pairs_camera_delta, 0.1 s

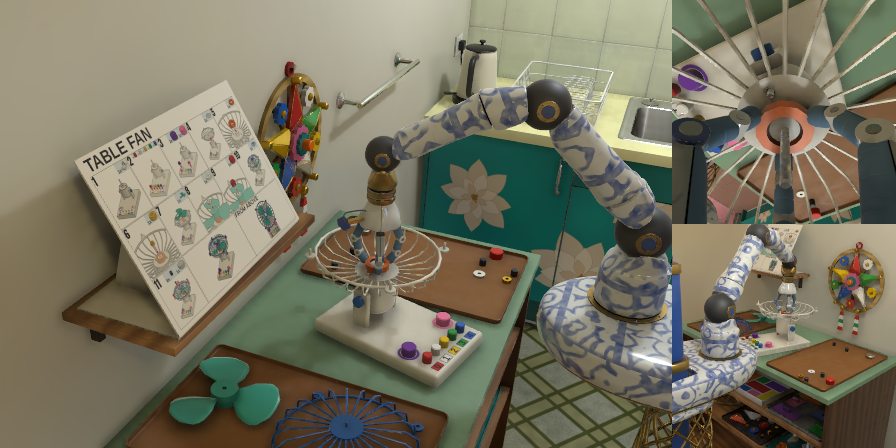R 91 80 1607, -2 88 48, 1 -48 88, 46, tips 0 -31 146, 27 15 146, -27 15 146. Base. Camera 1007, 2 -88 -47

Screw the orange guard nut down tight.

position x=+0 y=-2 z=+0 rotation rx=-0.5 ry=+22.2 rz=+12.5 grip=-15 thumb thumb_x=+0 thumb_y=+11 thumb_z=-3 index index_x=-13 index_y=-7 index_z=-5 middle middle_x=+13 middle_y=-7 middle_z=-4 | base forward=+0 left=+0 turn_left=+0.0
